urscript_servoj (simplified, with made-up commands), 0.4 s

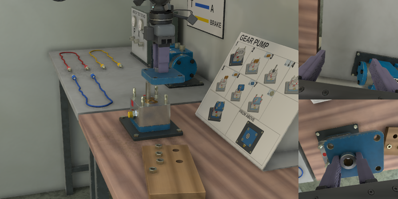R joints 43 23 -75 92 -84 -42 -29, 361 -81 198, 0 0 -100, 0 -100 0, 33. L joints 8 0 6 90 -3 -98 -2, 479 282 215, 0 0 -100, 0 100 0, 94. Torso joints 745. Base. Camera -37 -1259 500, 28 91 -31, 96 -29 0
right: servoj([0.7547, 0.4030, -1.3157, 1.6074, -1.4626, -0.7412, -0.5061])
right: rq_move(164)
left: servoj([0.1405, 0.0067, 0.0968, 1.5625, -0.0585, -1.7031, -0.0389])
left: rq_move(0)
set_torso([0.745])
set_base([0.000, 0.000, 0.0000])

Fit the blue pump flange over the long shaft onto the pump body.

right: servoj([0.8703, 0.2715, -1.5318, 1.5563, -1.3780, -0.6695, -0.3656])
right: rq_move(255)
left: servoj([0.1409, 0.0060, 0.0976, 1.5600, -0.0585, -1.7008, -0.0394])
